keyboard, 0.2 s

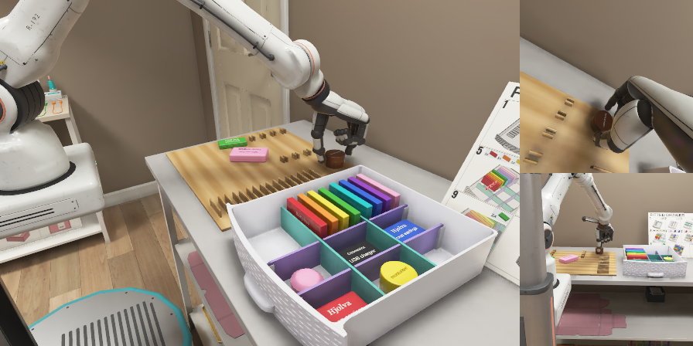R 184 360 813, 1 100 9, 92 -5 39, 39, tips 21 24 176, 21 108 178, 9 61 105, -14 57 94, -30 55 84. Base. Camera 406, -2 45 89, 100 5 0

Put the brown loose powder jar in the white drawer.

> f1
